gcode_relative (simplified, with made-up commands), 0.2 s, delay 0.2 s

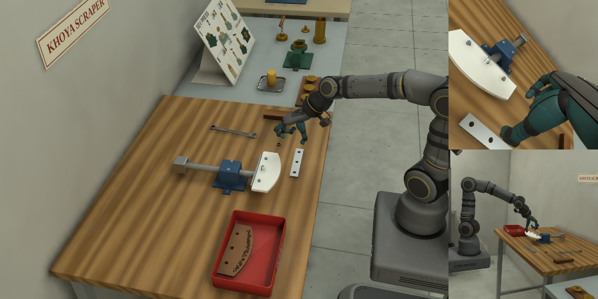R 444 -96 118, 1 0 -100, 100 1 1, 31, tips 14 8 104, 13 67 91, 5 37 63. Base. Camera 272 1031 1023, 25 -73 -63, -96 -28 -6

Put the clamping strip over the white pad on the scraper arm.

G91 G1 X-1.6 Y-3.7 Z-34.9 A0.0 B0.0 C0.0 S28.1
M100 (thumb) -0.8 -0.3 3.4
